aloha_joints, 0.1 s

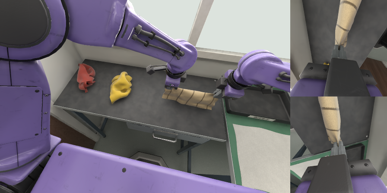R joints 137 59 47 123 -56 -85 -9, 460 -236 919, 21 0 -98, 98 -1 21, 5. L joints 151 -10 39 100 -12 -52 -21, 463 -26 919, 20 0 -98, -98 1 -20, 5. Torso joints 656. Base. Head 12 58. Camera 118 14 1358, 52 11 -85, 21 -98 0
[2.642, -0.181, 0.680, 1.750, -0.204, -0.905, -0.373, 0.05, 2.398, 1.030, 0.827, 2.150, -0.985, -1.480, -0.155, 0.05, 0.656, 0.000, 0.000, 0.000, 0.211, 1.013]

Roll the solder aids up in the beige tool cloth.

[2.638, -0.192, 0.671, 1.764, -0.228, -0.858, -0.377, 0.07, 2.387, 1.034, 0.820, 2.160, -1.024, -1.458, -0.150, 0.07, 0.656, 0.000, 0.000, 0.000, 0.210, 1.013]
